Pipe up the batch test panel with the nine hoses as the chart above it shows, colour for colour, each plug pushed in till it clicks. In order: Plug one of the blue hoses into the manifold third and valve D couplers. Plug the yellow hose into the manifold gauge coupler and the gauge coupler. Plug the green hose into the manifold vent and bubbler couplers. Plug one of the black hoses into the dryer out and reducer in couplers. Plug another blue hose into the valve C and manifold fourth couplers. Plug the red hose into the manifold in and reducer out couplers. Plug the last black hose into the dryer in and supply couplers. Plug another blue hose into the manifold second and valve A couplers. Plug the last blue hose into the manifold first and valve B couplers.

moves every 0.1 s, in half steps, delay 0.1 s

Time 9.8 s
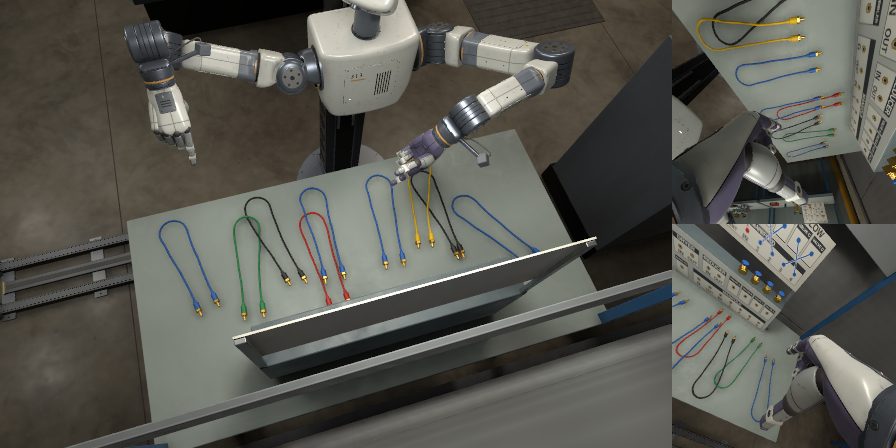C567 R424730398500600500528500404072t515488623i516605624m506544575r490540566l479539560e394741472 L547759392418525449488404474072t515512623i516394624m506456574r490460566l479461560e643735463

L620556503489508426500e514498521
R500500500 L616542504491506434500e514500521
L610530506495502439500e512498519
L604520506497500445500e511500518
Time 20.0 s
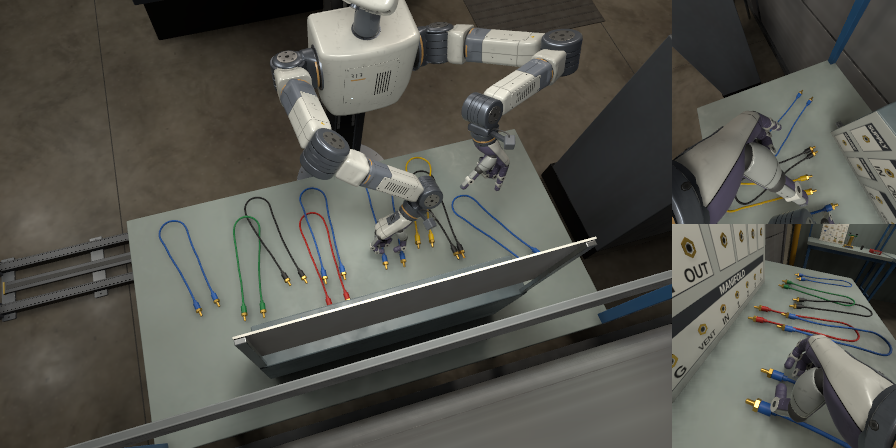C567 R547831368507589455401500485014t517526607i517567608m506544574r490540566l478539560e500749402 L603775396474581448411459481072t515512623i516394624m506456574r490460566l479461560e650735473

R489538491
R499518498498500501500t500500499
hold
R501504502
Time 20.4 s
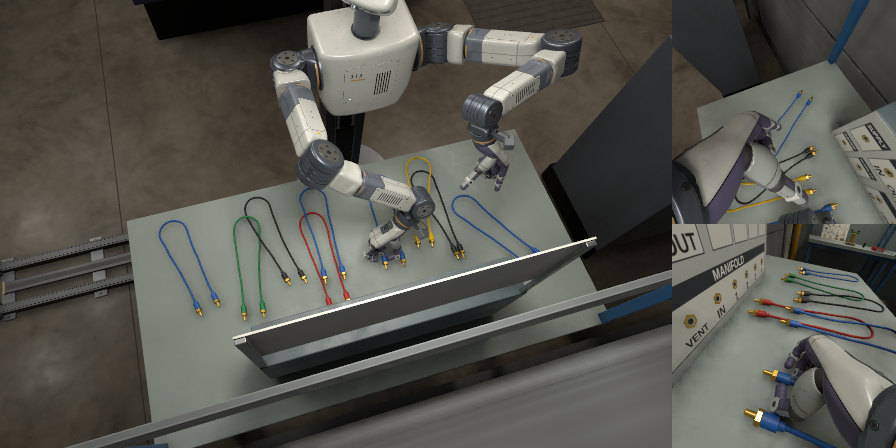C567 R544838365507589455401500485014t518526606i517567608m506544574r490540567l478539560e497756399 L603775396474581448411459481072t515512623i516394624m506456574r490460566l479461560e650735473

hold
Rt500504501i500496501
hold
Ri500495500
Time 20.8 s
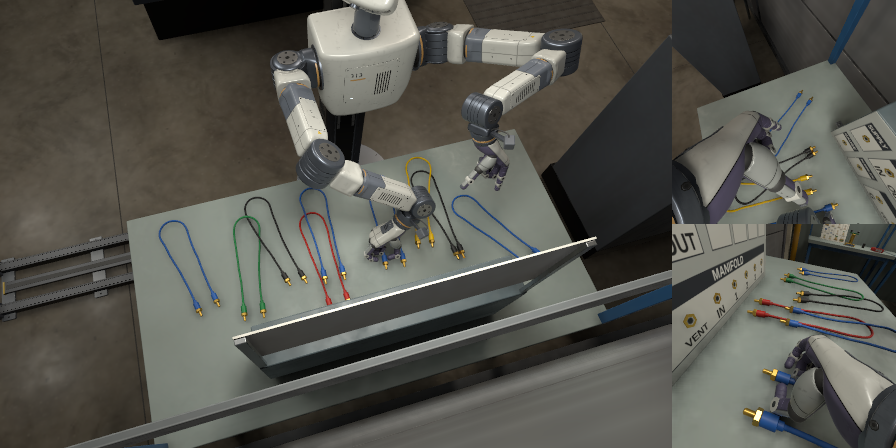C567 R544838365507589454401500485014t517526606i517567607m506544574r490540567l478539560e497757399 L603775396474581448411459481072t515512623i516394624m506456574r490460566l479461560e650735473

Rt500503500i501495500
Rt499498500i500495500
Ri500495500
Ri500495500
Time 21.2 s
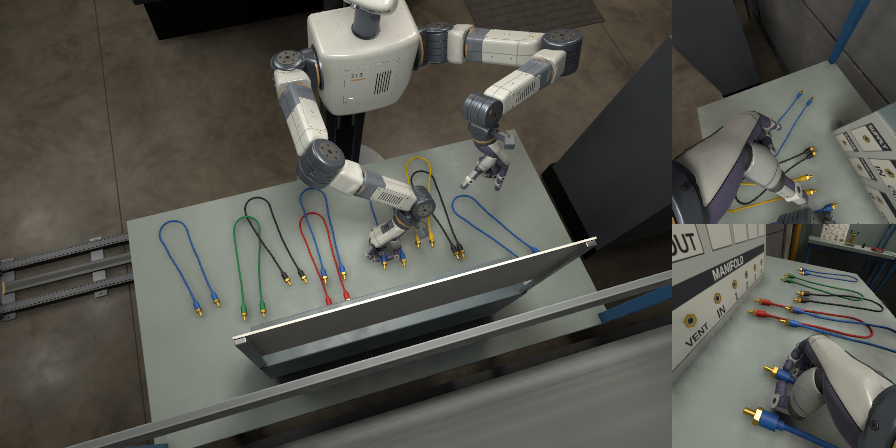C567 R544838365507589454401500485007t518530606i518561608m507544574r490540567l478539560e497757399 L603775396474581448411459481072t515512623i516394624m506456574r490460566l479461560e650735473

Ri500495500
Ri500498500
Rt500508497i501494496m500500499r500500498l501500498
Rt501517493i503487491m500500497r500500497
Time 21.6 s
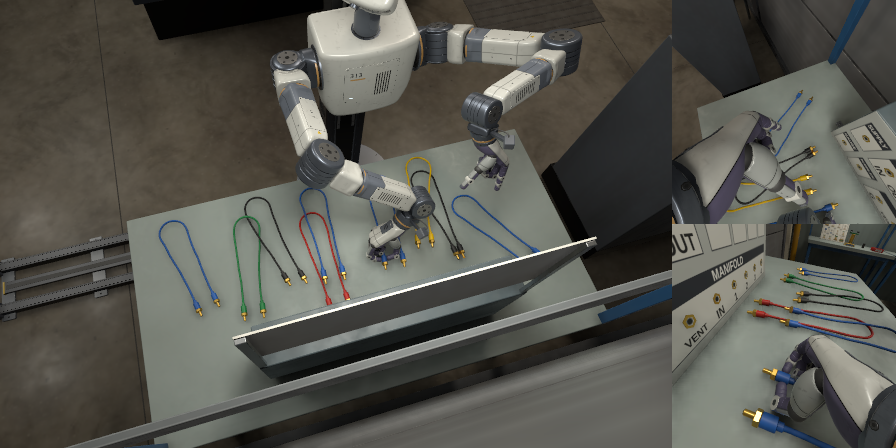C567 R544838365507589454401500485007t518528606i519556608m507544574r490540567l478539560e497757399 L603775396474581448411459481072t515512623i516394624m506456574r490460566l479461560e650735473

Rt502524488i504481486l501500497
Rm500500497r500500497l501500497
Rt502521488i504479486m500500497r500500497
Ri504479486m500500497r500500497l500500498
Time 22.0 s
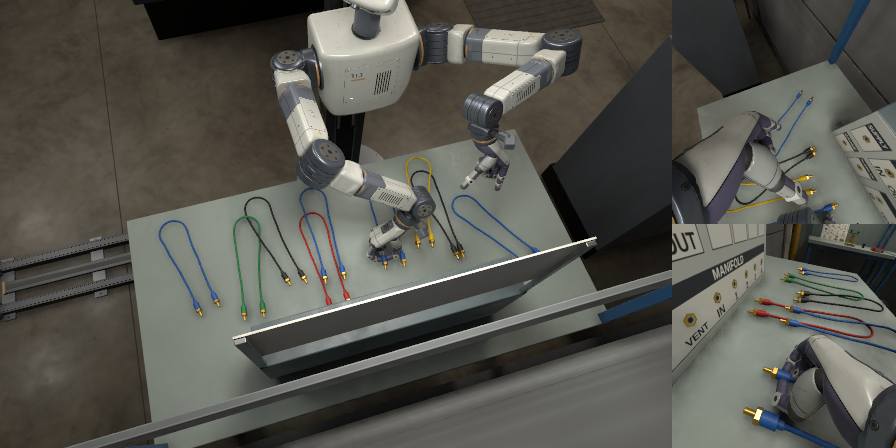C567 R544839365507589455401500485003t518533606i519556607m507544571r490540563l479539557e497757399 L603775396474581448411459481072t515512623i516394624m506456574r490460566l479461560e650735473

Rm500500497r500500497l500500498
hold
R498500501m500500497r500501497l500501498 L497504497t500496501i500504501
R494470500 L473524485502500493500t500488501i500511501
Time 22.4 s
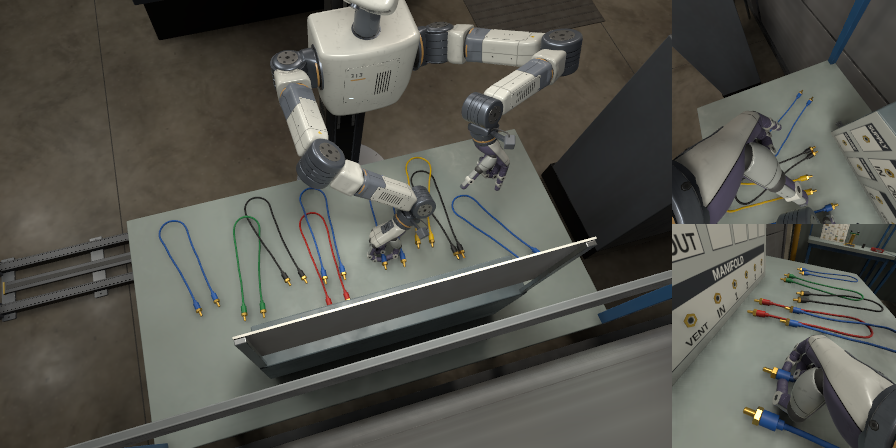C567 R544838365507589454401500485002t518533606i519557608m507544568r490540560l479539554e497757399 L603775396474581448411459481072t515512623i516394624m506456574r490460566l479461560e650735473

R486434502499500496500t502519488i504479485m500500497r500501498l500501498 L446548470504498486500t500489501i500512501
R465432508496504485500t501514491i503482488m500500497r500501498l500501498 L428560460504496484500t500488499i500514495
R442452515495506474500t501511494i503485491r500501498 L424562461504496484500t500490494i500513488
R432468517493506469500t501507496i502488493m500501498l500501498 L427560463503496482500t500488487i501513483
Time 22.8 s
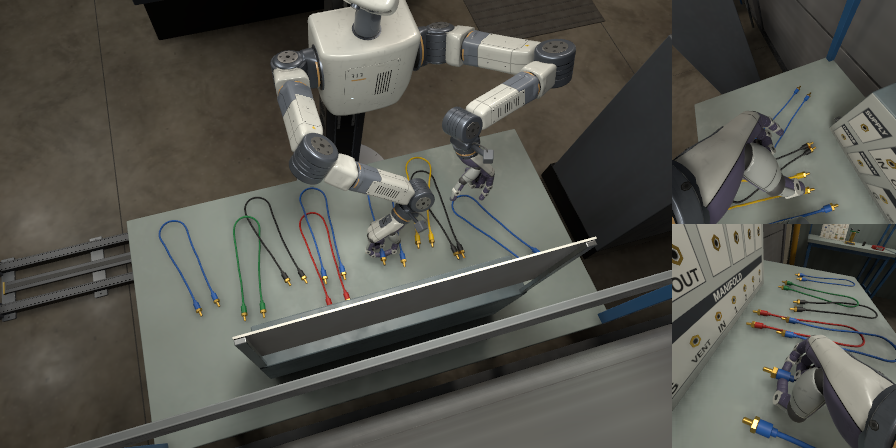C567 R543830366509588454401502485002t518534606i519557608m507544565r490541558l478541553e490749399 L596781392480584449408465480055t515501624i516406625m506456574r490460566l479461560e642735461

R429470521491508469500t501510494i503485491r499501499 L429562462505496482500t501489484i501510487
R429472521491508469500t501508495i503487492 L429560462504498484500t501490488i501510494
R431474520491508469500t500509495i502486492r499502499 L431562464504498484500t501487494i501510499e399500440
R429474521491508469500t500508495i503487492 L429562462504498484500i500505500e393502446
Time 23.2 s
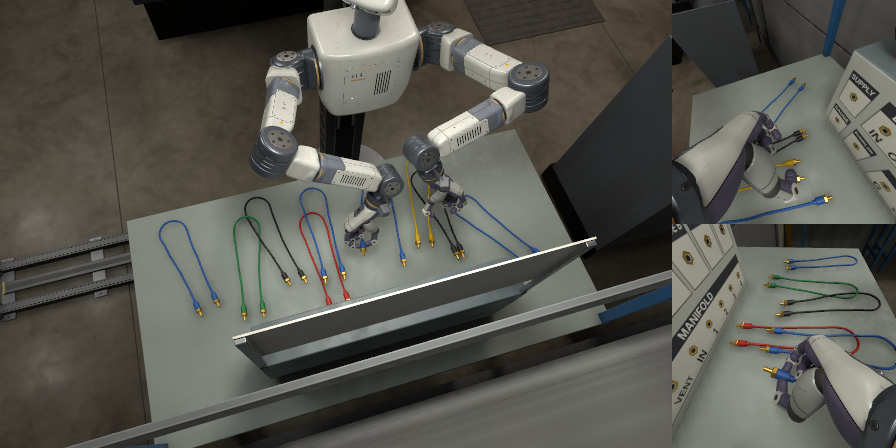C567 R527821370527580447404526490003t518533606i518557609m507545562r490542556l478542550e467743400 L579796383493587452405479476029t517485609i517425608m506456574r490460566l479461560e624738444

R427474521493506469500r500501500 L429558462504496484500t500496499i500504500e391522448
R429474521493506469500 L429562462504496484500t500500499e398552448
R435476519492508471500l500500501 L431562464504498484500t500501499e411582453
R460484512494506481500 L443570469502498487500t500498500e433606461
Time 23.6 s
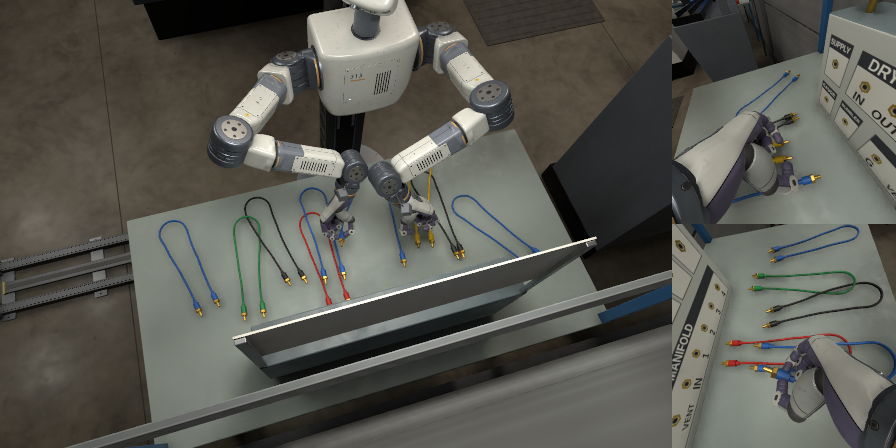C567 R514816374540570441411545493003t518533606i518558609m507545562r490543556l478542550e441743406 L566808376504589455404490473017t517476607i517431608m506456574r490460566l479461560e601743433

L458578477501498489500t500499499i500502499e449612473
R502500499 L480574487t500495498i501507497m500500498r500500498l500500498e471592486
L495560497499500498500t500499499i500502499m501500500r501500500l501500500e494570495
L500534500t501494499i501505499m500500498r500500498l500500499
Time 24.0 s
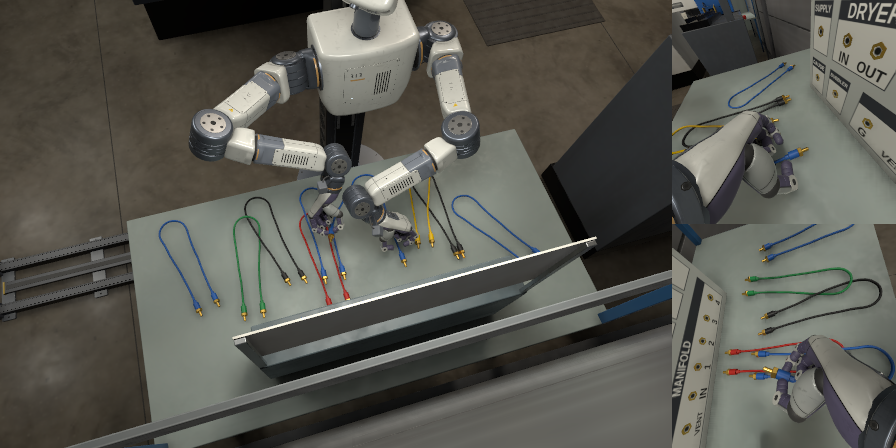C567 R507813376546563438416555494003t518533606i518558609m507545562r490543556l478542551e432744411 L554825370513589457404500471015t517475606i517434607m506456574r490460566l479461559e589764426

Lt500500502i499496502m500500501r500500501l500500501
L500500500
Lt500502501
Lm500500501
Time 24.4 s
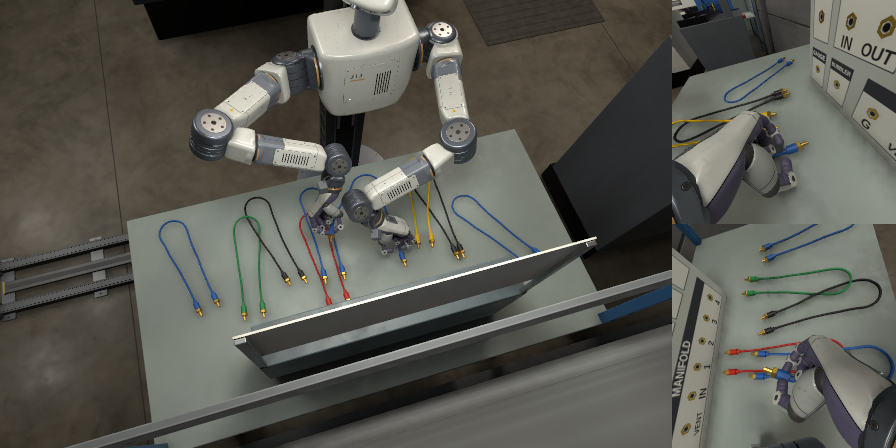C567 R507813376546563437416555494003t518533606i518558609m507545562r490543556l478542551e432744411 L554830370513589457404500472012t517472606i517434608m506457573r490460565l478461559e589769426

hold
hold
hold
Re502500499 L518522491500498500500e511532501
L533544484500496500500e520558505
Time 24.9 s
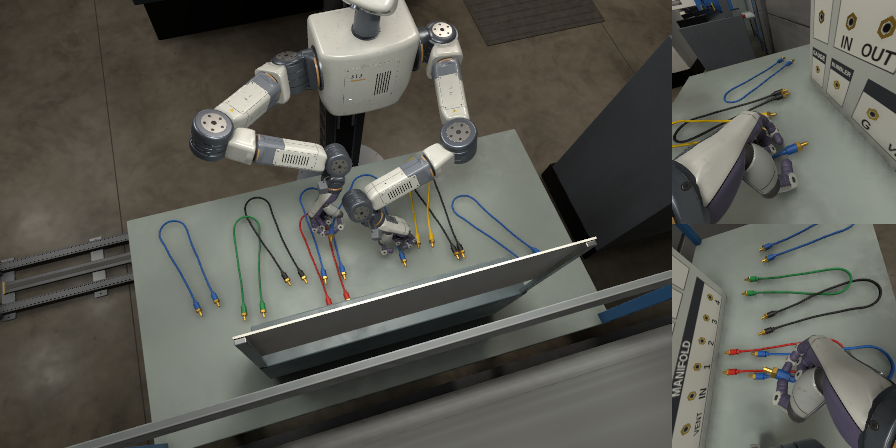C567 R507813376546563438416554494003t518533606i518558609m507545562r490543556l478542551e432744411 L554830370513589457404500472014t517473606i517432608m506457574r490460566l478461560e589769426

L528550488500496500500e512560505
L509536495e501540504
L500520500e501514502
Le500502500
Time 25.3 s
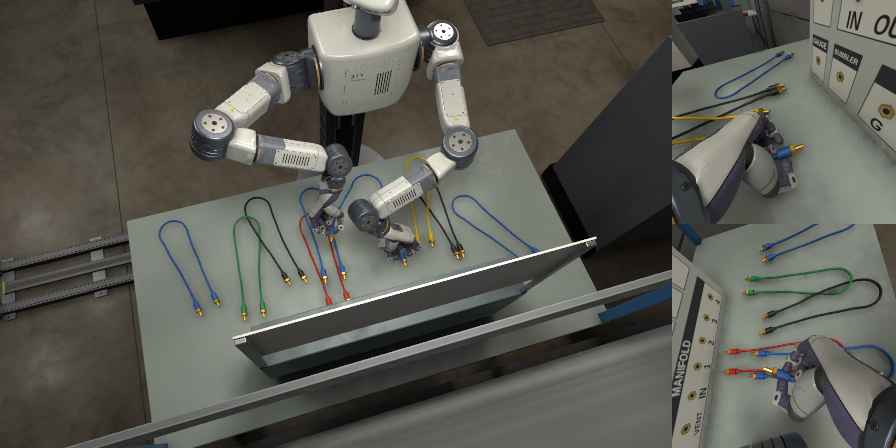C567 R507813376546563438416554494003t518533606i518558609m507545562r490543556l478542551e432744411 L559838367514589457405500469014t517473606i517432608m506457574r490460566l478461560e591780427

Rt500507496
Lt499501501
Lt499496501i500504501
hold
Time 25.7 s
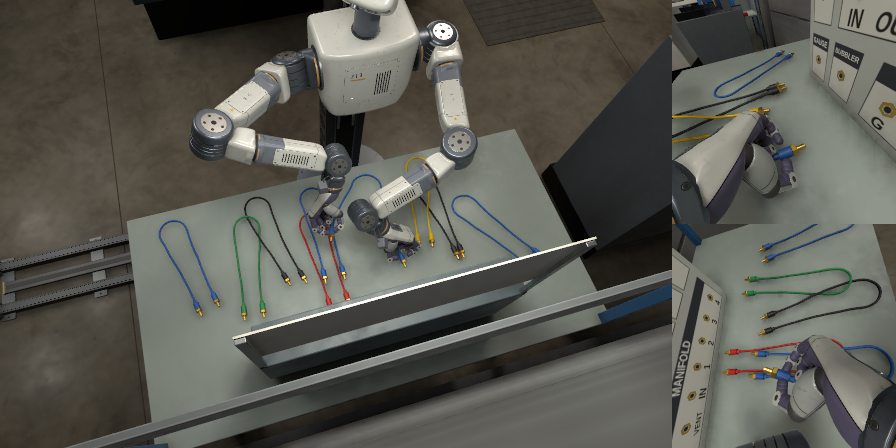C567 R507813376546563437416554494003t518533606i518557609m507545562r490543556l478542551e432744411 L559838367514589457405500469013t518473606i517433607m506457574r490460566l478461560e591780427

Lt500496500i501505500
Lt500497500i501505500
Li501505500
Lt499503500i500505500
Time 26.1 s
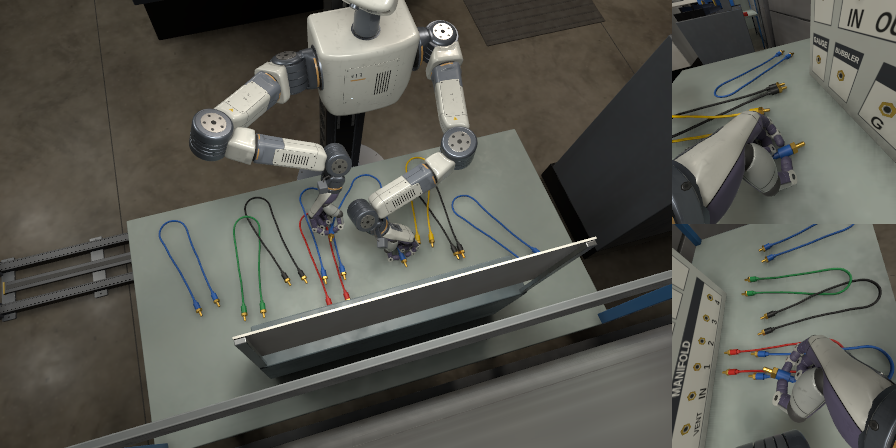C567 R507813376546563437416554494003t518533606i518557609m507545562r490543556l478542551e432744411 L559838367514589457405500469007t518470606i518437608m506457574r490460566l478461560e591780427

Li500505500
L500506500t499498499i500502499
Lt501487495i502509495m500500498r500500498l501500498
Lt501479490i503515490m500500497r500500497
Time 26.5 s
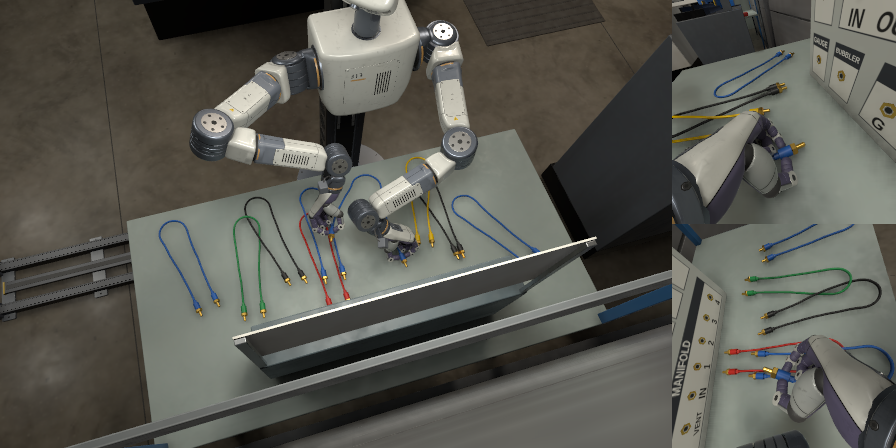C567 R507813376546563437416554494003t518533606i518557609m507545562r490543556l478542551e432744411 L559838367514589457405500469006t518471606i518442607m506457574r490460566l478461560e592780427

Lt502478488i504517488m500500497l501500497
Lt502479489i504519488m500500497r500500497
Lm500500497r500500497l501500498
Lm500500497l500500498
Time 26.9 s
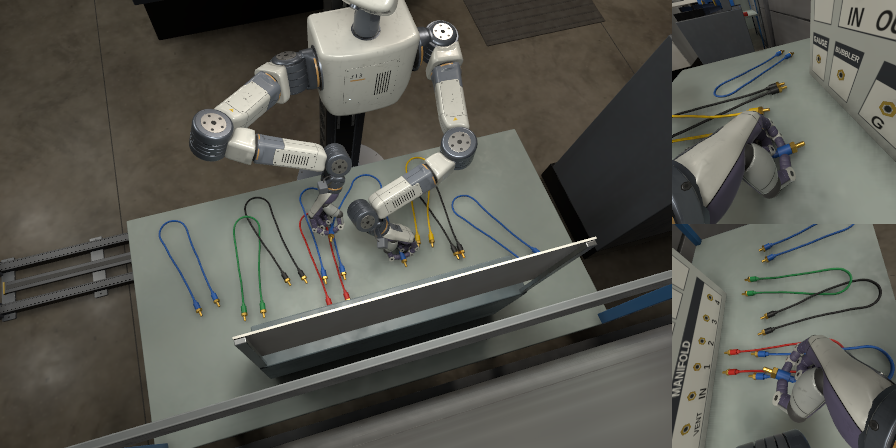C567 R507813376546563438416554494003t518533606i518557609m507545562r490543556l478542551e432744411 L559839367514589457405500469002t518466605i519442606m506456571r490460563l479461557e591780427

Lm500500497r500500497l500500498
hold
R504484491500496500500 L500484500m500500497r500499497l500499498
R508452471499488498500 L500442500499500502500
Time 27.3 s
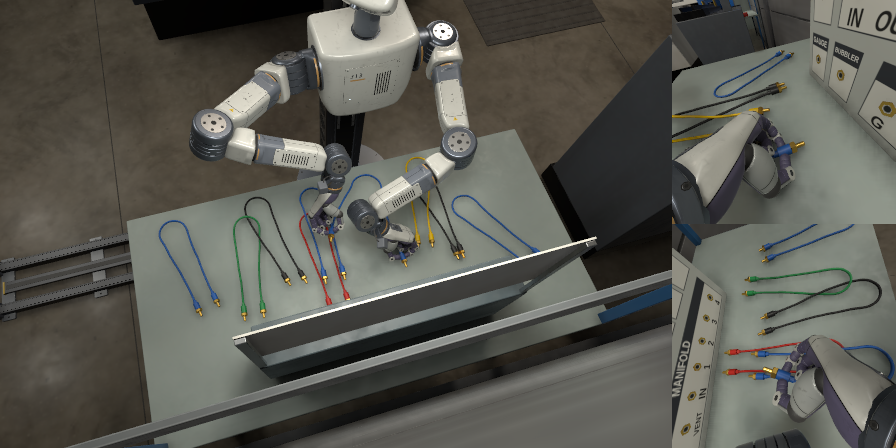C567 R507813376546563437416554494003t518533606i518557609m507545562r490543556l478542551e432744411 L559839367514589457405500469001t518466605i518442607m506456567r490460559l479461554e591780427

R512426455499482498500e479474523 L499404498493500506500t502482490m500500497l500499498
R511418453499480498500e484470523 L497392497489502513500t502486493i504516491m500500497r499499498l500499498
R513418452499480498500i503486491 L496392495484504517500t501490496i502512494
R515418450499480498500t500509496i503485490 L498392492483504520500t501491496i502511494m500499498l500499498e534414511
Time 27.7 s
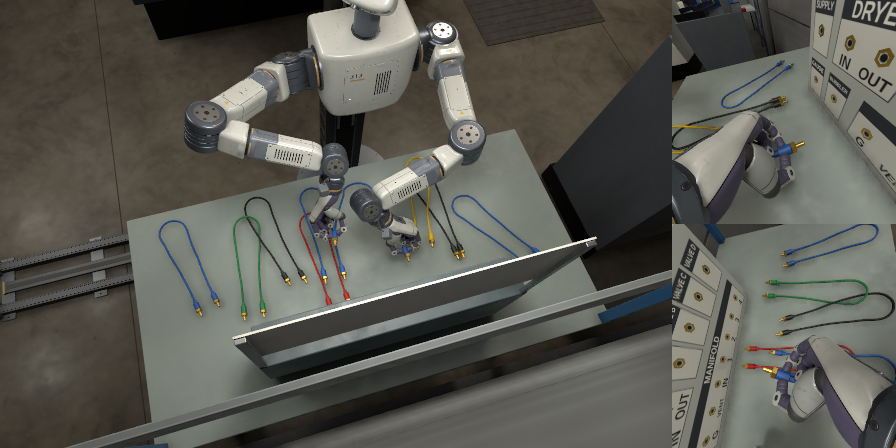C567 R509802369552563442418555486003t518533606i518557609m507545562r490543556l478542551e428740415 L559825367511588454405496470001t518466605i518442607m506456564r490459557l478459552e596771427

R515418450499482498500 L497394490483504520500r500499499e528392517
R513420452499482498500t500511494i503484489 L496396493483504520500t501488494i503514492m500499500r500498499e524390524
R513418452499480498500t501514492i503482487 L494396495483504520500t501492496i502511494e521402529
R513422452499480498500t502516491i504481486 L496394495485504519500t501489495i503513493
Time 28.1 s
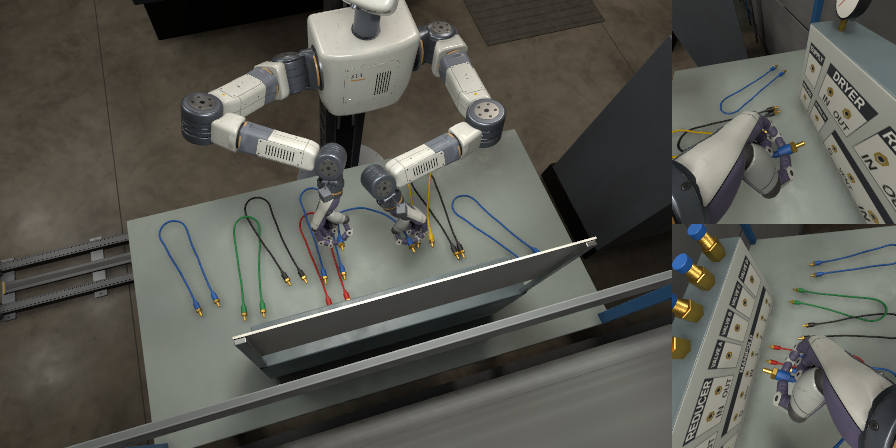C567 R513782358562562451422556473003t517533607i519557608m507545562r490543556l478542551e428736417 L557799364495581442406477475003t518466606i518441608m506455562r490458556l478458550e602750431

R512438461499486498500 L496396493485504519500t501492496i502511494
R507470479499494498500 L497400490483504520500l500500501
R501494496499498498500i504481487l501500500 L498422492486504517500t502491495i499512492
R498500501t503513493i504483489 L499456496t502492496i502511493
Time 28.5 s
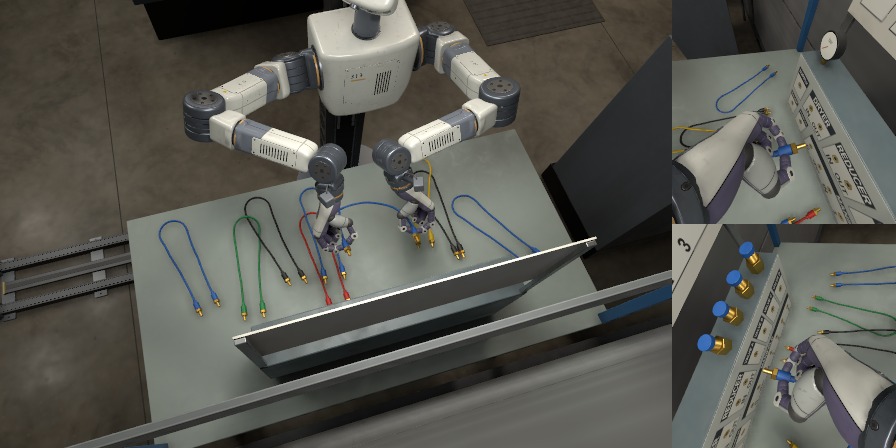C567 R515770350567561458426557465003t516533607i518557608m507545562r490543556l478542551e430734417 L556776363483572433410461481003t518466606i519442608m506455562r490457555l478458550e607738436

Rt502509495i503487492m500500499r500500499l500500499
Rt502508496
Rt501508496
Rm500500501l501500500
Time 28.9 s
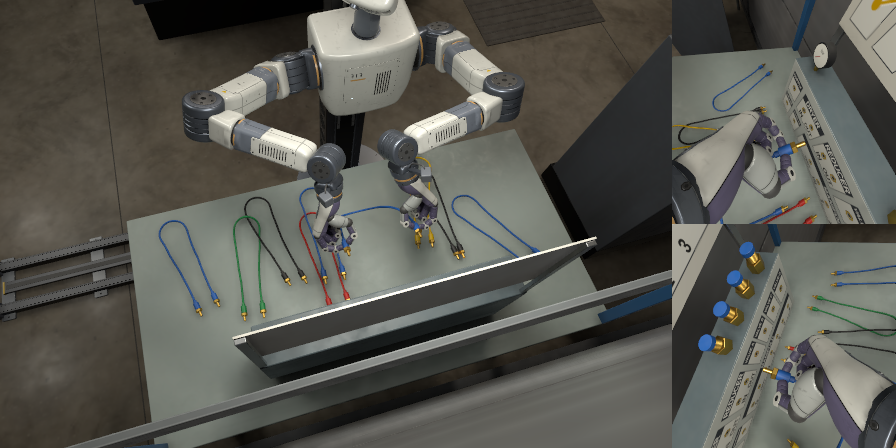C567 R515770350568561458426558465003t517533607i518557608m507545562r490543555l478542550e429734417 L556770362479569431411457484003t519466606i520442608m506455562r490457555l478458551e608736437

hold
B500496500
B500486500
B500475500
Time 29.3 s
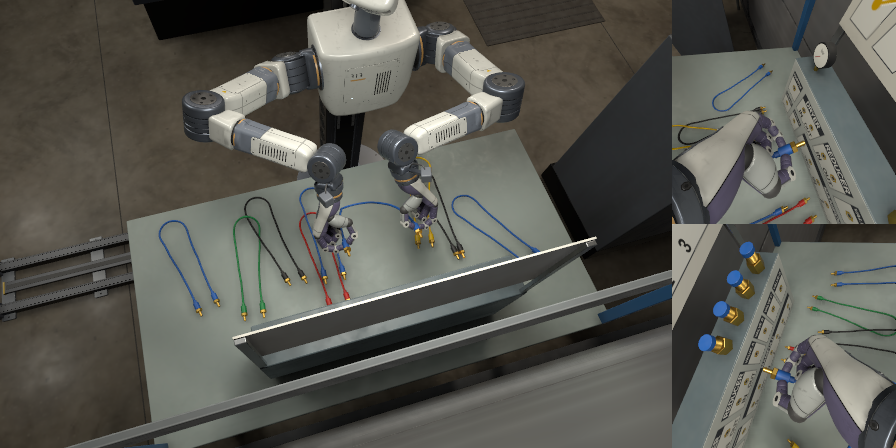C567 R515770350567561458426558465004t517532607i518557608m507545563r490543555l478542550e429734417 L555770362479569431411457484003t519466606i519442608m506455562r490457555l478458551e607736437

B501463500
Rt501509495i503488493l500500501 B501454500
B500446500
B500441500
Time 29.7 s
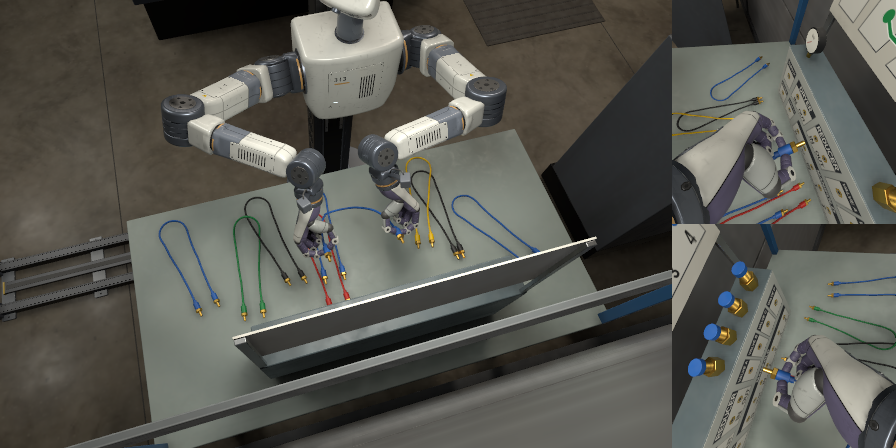C567 R501770346567561458426558465004t517532607i518557608m507545563r490543555l478542550e414734412 L541771358479569431411457484003t519466606i519442608m506455562r490457555l478458551e593736433

B501437500
B501436500
B500435500
B500438501
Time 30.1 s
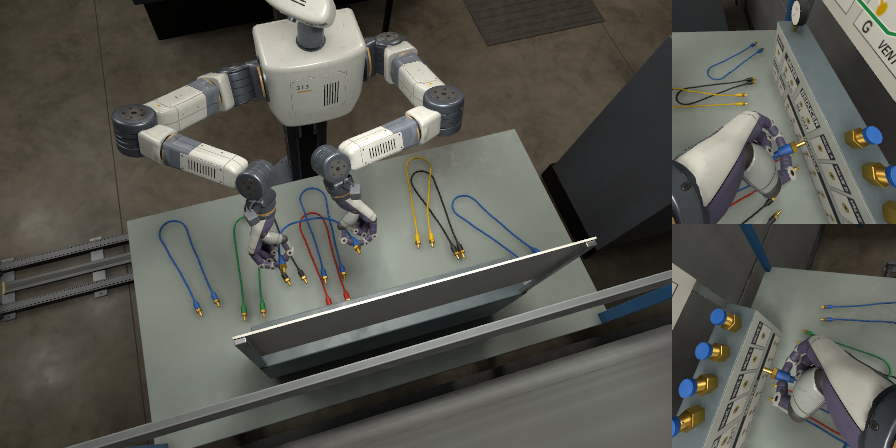C567 R474770338567561458426558465004t517532607i518557608m507545563r490543555l478542551e388734405 L515771350479569431411457484003t519466606i519442608m506455562r490457555l478458551e567736425

B500442501
B501449500
R507498502501500502500 B501456500
R504500499 B500466500
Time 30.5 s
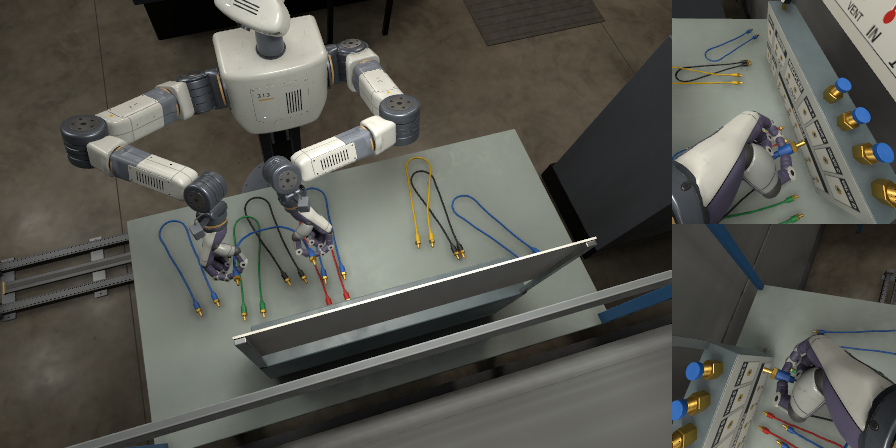C567 R449770331568560458426558465004t517532607i519557608m507545563r490543555l478542551e364734397 L490770343480569430411457483003t519466606i519442608m506455562r490457555l478458551e542736418

B500476500
R505498503 B500488500
hold
L507500502
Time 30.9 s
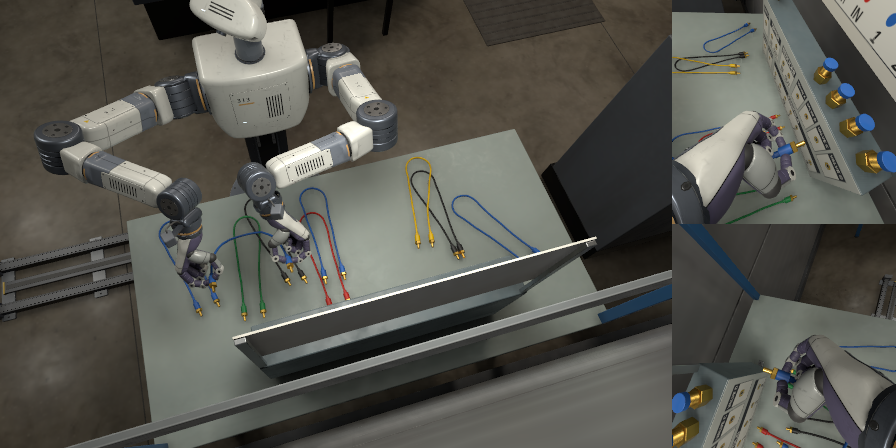C567 R438770328567561458426558465004t517532607i519557608m507545563r490543555l478542551e353734394 L478771339480569431411458483003t519466606i519442608m506455562r490457555l478458551e531736415

hold
hold
hold
hold
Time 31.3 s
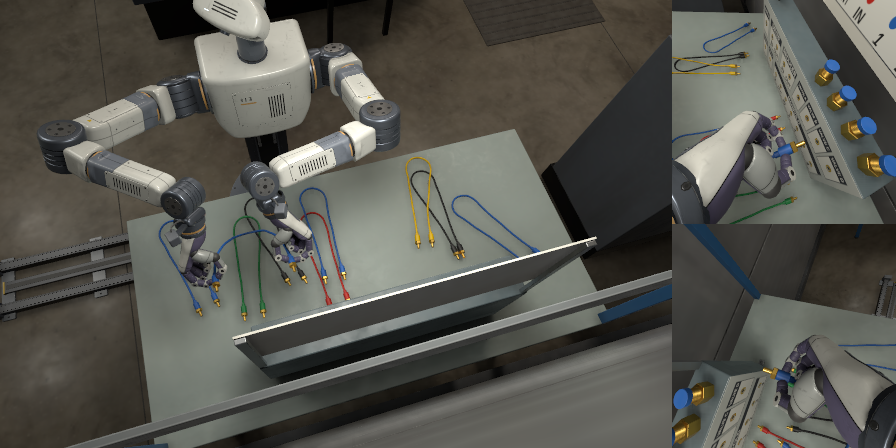C567 R440770328567561458426557465004t517532607i519557608m507545563r490543555l478542551e354734394 L480771340480569430411457483003t519466606i519442608m506455562r490457555l478458551e532736415

hold
hold
hold
hold
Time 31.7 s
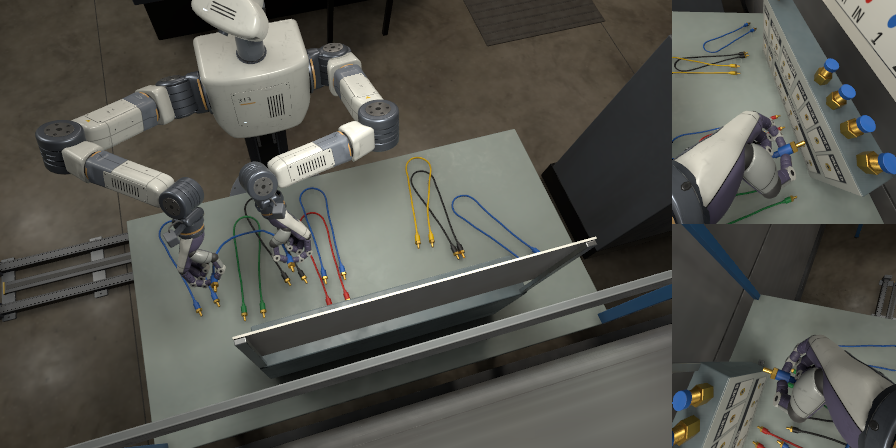C567 R439770328567561458426557465004t517532607i519557608m507545563r490543555l478542551e353734394 L480771340480569431411457483003t519466606i519442608m506455562r490457555l478458551e532736415

hold
R502506499 L499506498
R508538493506500500500 L502542491506500500500
R513574488511500501500 L503580482513498501500
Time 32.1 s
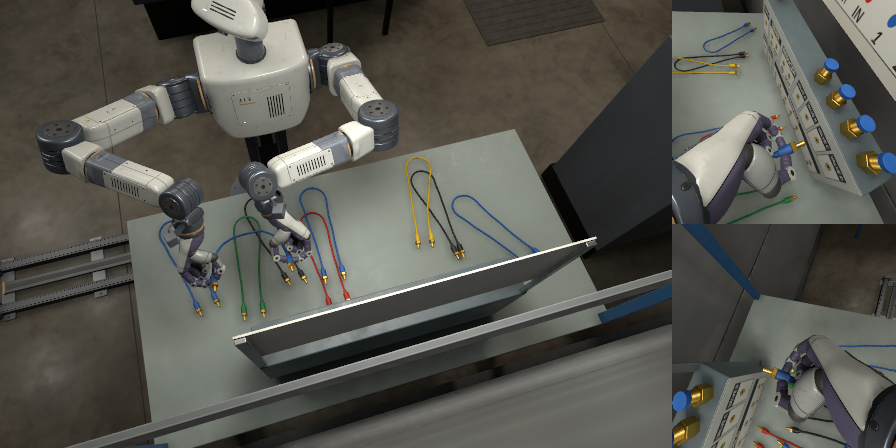C567 R439770328567561458426557465004t517532607i519557608m507545563r490543555l478542551e353734394 L479771340480569430411457483003t519466606i519442608m506455562r490457555l478458551e532736415

R516594483513500502500 L505602474515498500500
R518596484513500502500 L502604472515500500500
R517594487513500501500e526526474 L502602477515500500500
R516590489513500501500t501511493e526526476 L503598480513498501500t502491496i502512492
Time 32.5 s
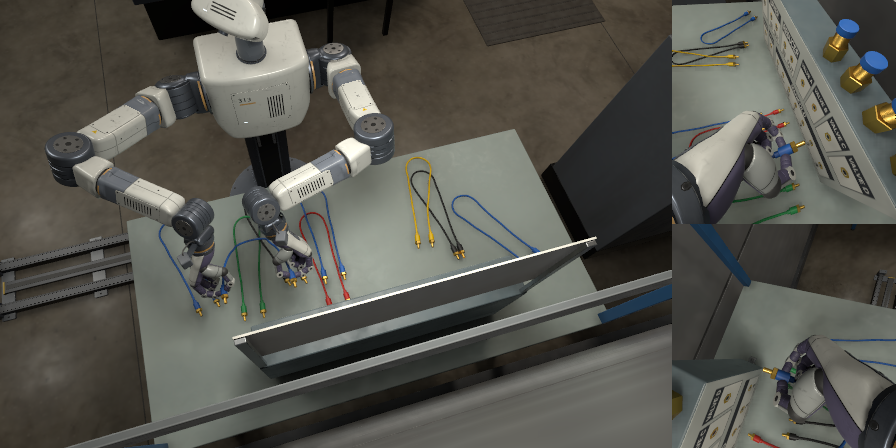C567 R442788325566566464425559470004t517532607i519557608m507545563r490543555l478542551e357740389 L480791335480576438411459478003t519466606i519442608m506455562r490457555l478458551e530746410

R516588489513500502500t502513492i503485492e528528475 L503600480515498502500t502488495i502514491
R515584487511500501500t502512492i503486492e530532475 L505600476515498502500t502486494i501516489
R513568488509500502500t501509495i502488494 L506596471513500501500t502488495i498514490
R508546493506500500500t501510494i503487492 L506584469510500499500t502486493i502516489e472568489
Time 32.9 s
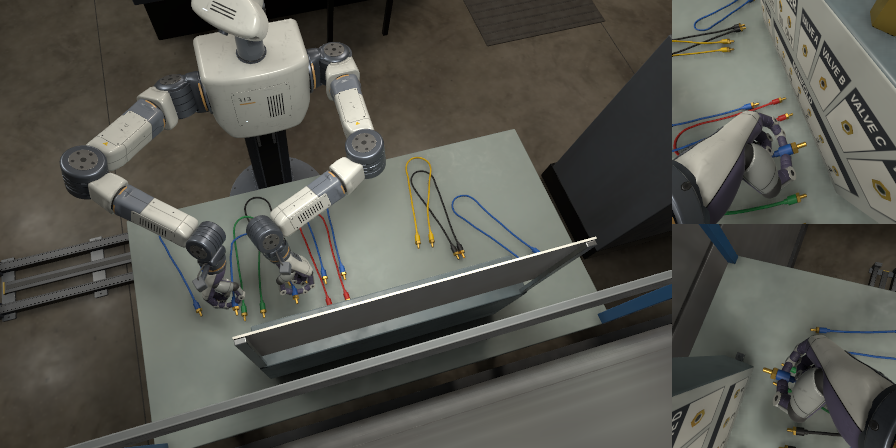C567 R446807323566569470425561476003t517533607i518557608m507545563r490543555l478542551e363746383 L481812331480582446412461473003t519466606i520442608m506455562r490457555l478458551e525758407

R504522499t501512493i503485491 L507556467506500500500t502483492i503517489e469566488
Rt501509495i503488493 L510530464t502481489i504518487e471546494
L510510476t502479488i505520486e484518496
Le494508500
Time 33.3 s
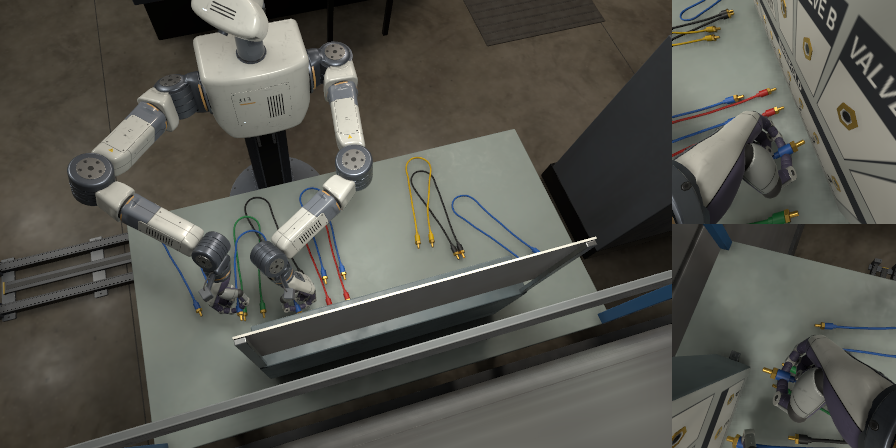C567 R447814322566570472425562478003t517533606i520557609m507545563r490543555l478542551e365748382 L482825323480585450412462471003t520466606i519442607m506455562r490457555l478458551e518770404

Lt502481490i504519487
Lt501486493i503515490m500500499l500500499
Lt501490496i502511493m500499499r500499499l500499499
Rt504509495i494489493 Lt501492497i502510494
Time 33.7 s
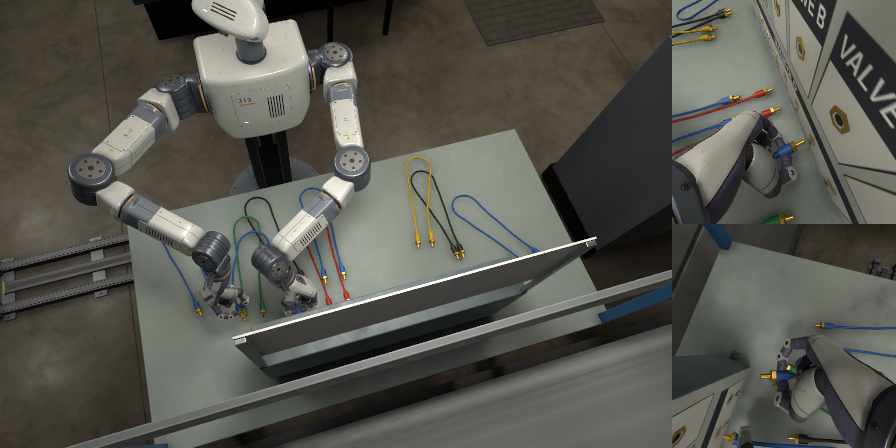C567 R447814322566570472425562478002t516533607i527556608m507545563r490543555l478542551e365749382 L483826322480584450412462471003t520466606i519442607m506455562r490457555l478458551e518771404

Ll501500500
Lm500501501r500501501
hold
hold
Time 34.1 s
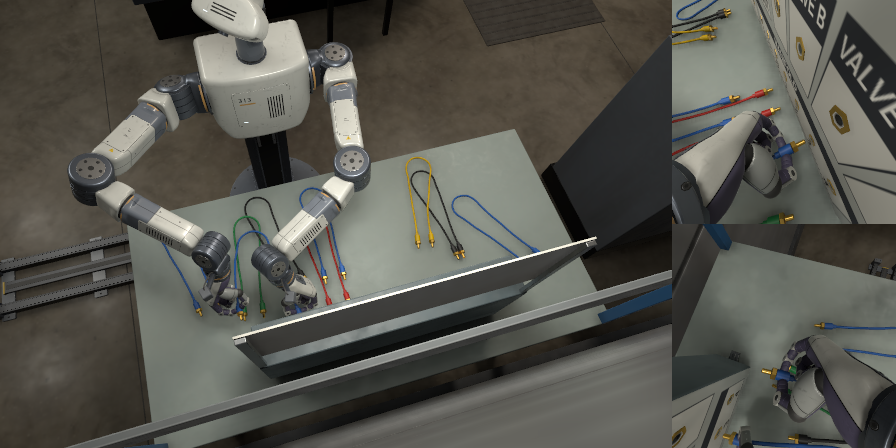C567 R447814322566570472425562478003t518533607i521557609m507545563r490543555l478542551e365749382 L483826322480584450412462471004t520467607i520442607m506454561r490456555l478458550e518771404

hold
hold
L499500498
Rt503509495 L500500494499502498500
L502500491499504498500
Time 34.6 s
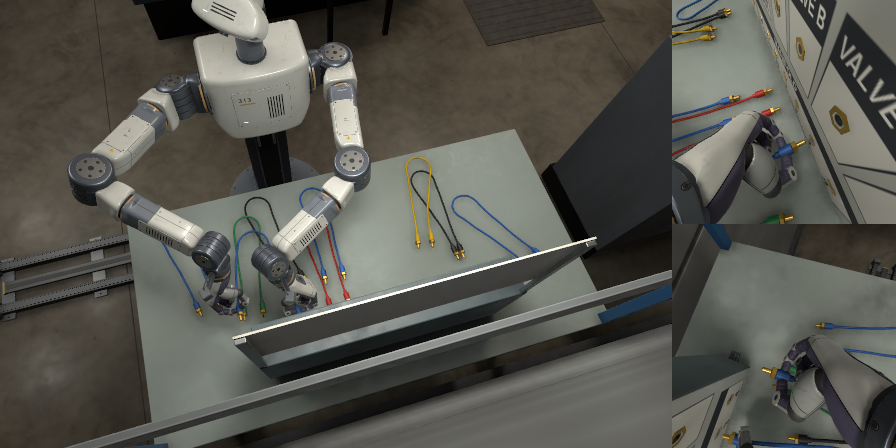C567 R447814322566570472425562478003t518533607i520557609m507545563r490543555l478542551e365749382 L483826322480584450412462471003t520467607i520442607m506455562r490457556l478458550e518771404

L503500489500504500500
L505500488
L504500491
L504498491
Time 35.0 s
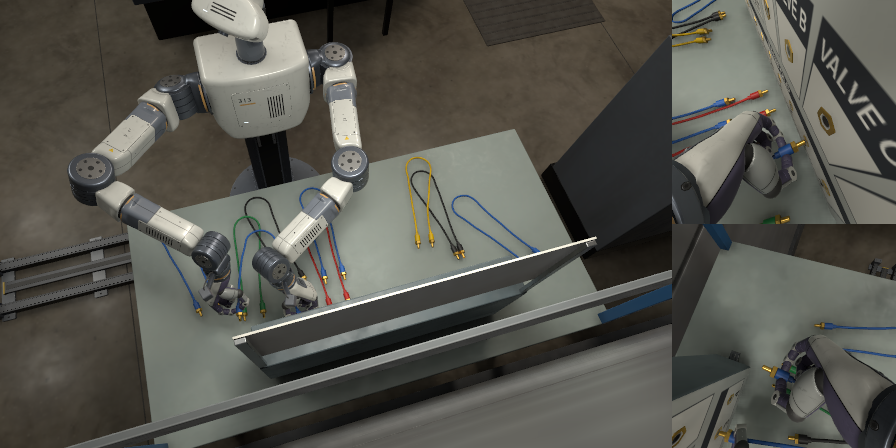C567 R447814322566570472425562478003t520533607i520557609m507545563r490543555l478542551e365749382 L483826320480584450411463473003t520467607i520442607m506455562r490457556l478458550e517771404

L504494493
L506494492
Lt501488494i501512493l500500501
L505498494t502486493i502514491
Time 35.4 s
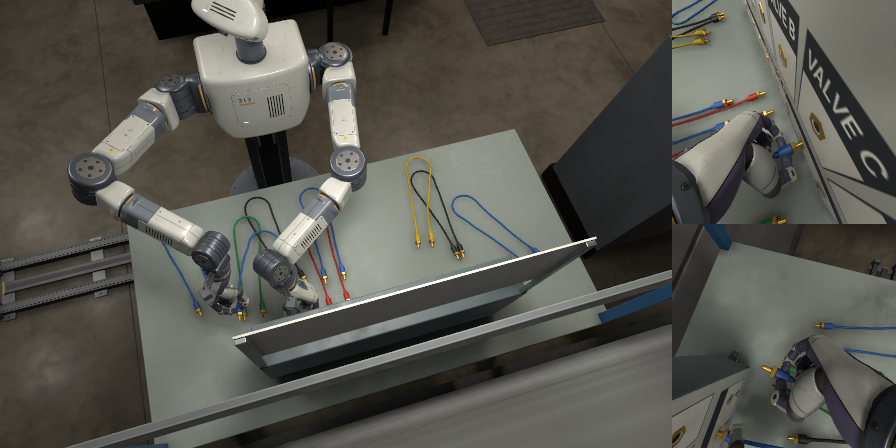C567 R447814322566570472425562478003t520533607i520557609m507545563r490543555l478542551e365749382 L484825319480584451411463473003t519467607i520442607m506455562r490457556l478458550e515771404

Lt502484491i502516489
Lt503482490i504517489
Lt503480488i504519487
L503500495496500499500t503479488i504520486
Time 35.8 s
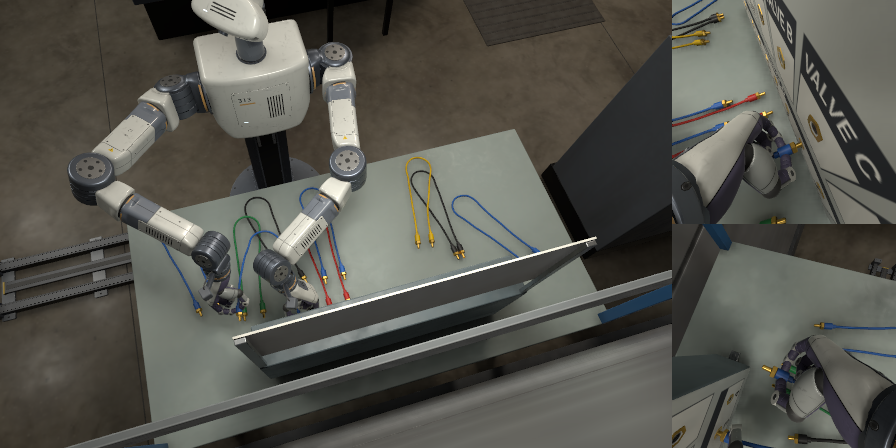C567 R447814322566570472425562478003t520533607i520557609m507545563r490543555l478542551e365749382 L484825318479584450411463473003t519467606i519442607m506455562r490457556l478458551e515771404

L504498491489496497500
L506498486482492495500t503480489
L508496477479490492500
L507496475479492493500e494512500
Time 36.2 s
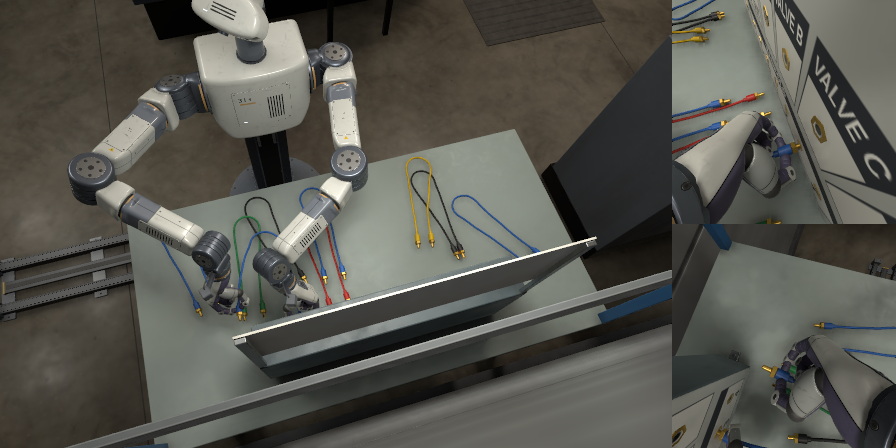C567 R447813322566570472425562477003t520533607i520557609m507545563r490543555l478542551e365749382 L485825317483581444411463473002t518466606i519442607m506455562r490457556l478458551e516771404

R499502498 L510494470486496496500e489514499
L510494470t503479487i505522485e482512497
L509492473
L507492481
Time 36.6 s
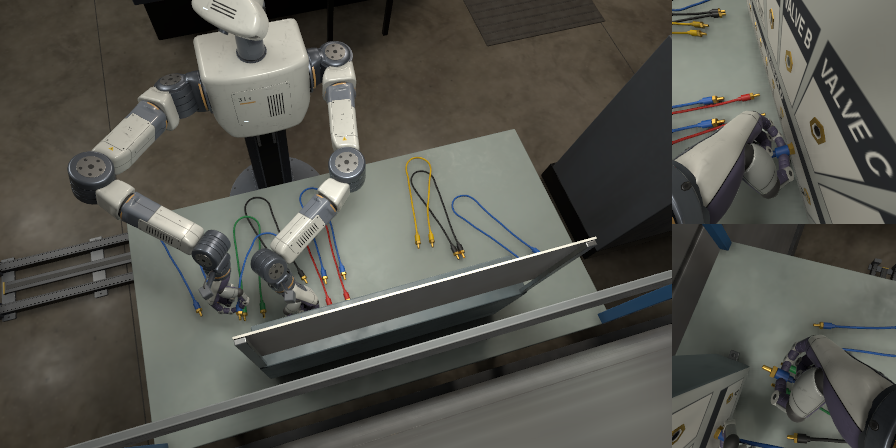C567 R447814322566570472425562477003t520533607i520557609m507545563r490543555l478542551e365749382 L486825314487577437411463473002t516465605i518441608m506455562r490457556l478458551e514774404

L505494488
L503498497
L501500504
L500500508500500500500
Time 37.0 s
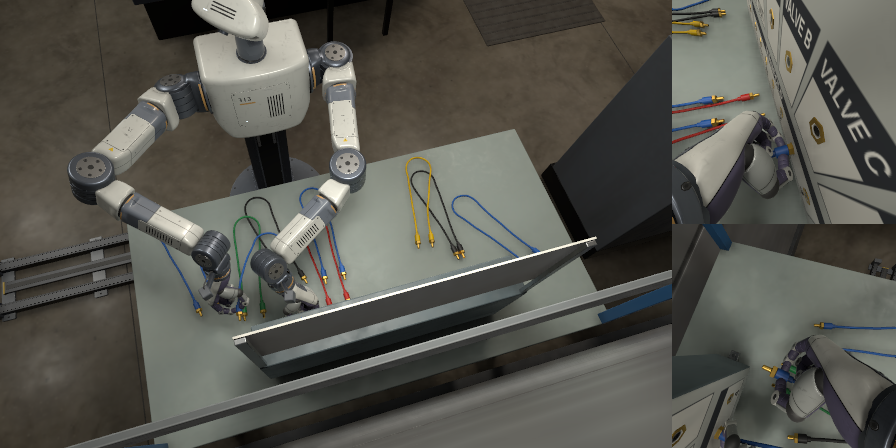C567 R447813322566570472425562477003t520533607i520557609m507545563r490543555l478542551e365748382 L486825314487576436411463473002t516465605i518441608m506455562r490457556l478458551e516774404

Lt504479488
L500498506t504480488i505521486
Lt504478487i505523485
Li505523484
Rt500508495 L501498502
hold
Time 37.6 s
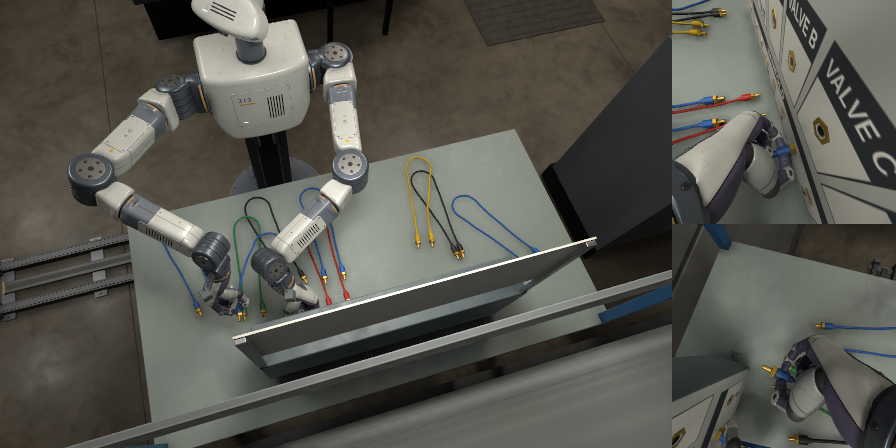C567 R447814322566570472425562478003t520533607i520557609m507545563r490543555l478542551e365749382 L486825315487576436411463473002t517466606i518442609m506455562r490457556l478458551e517774404

hold
hold
hold
Lt502484491i503516489m500500503r500501502l501501501
Lt501497498i500502496m500501506r500501504l501502505
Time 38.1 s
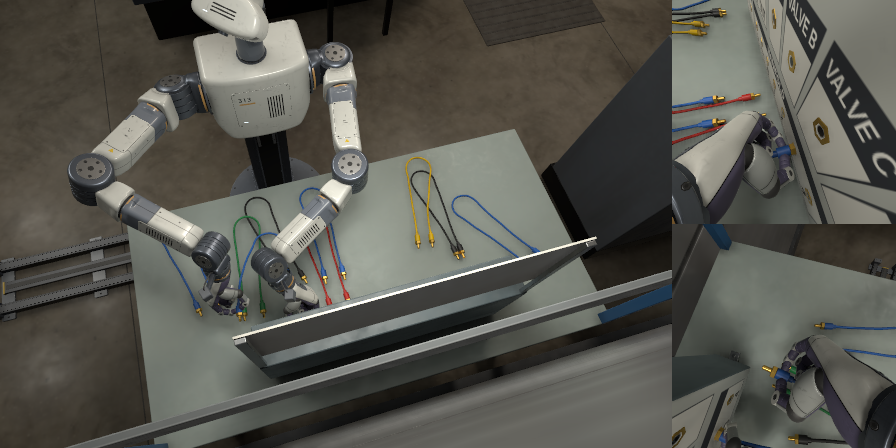C567 R447814322566570472425562478003t520533606i520557609m507545563r490543555l478542551e365749382 L486825315487576436411463473002t517466606i518442609m506455562r490457556l478458551e517774404

Lt501507501i499492499m500502509r500502508
Lt500508501i498491499m500501509r500501505
Lt500509501i499491500m500500503r500501504
Lt500504500i500496500m500500502r500500504l500500502
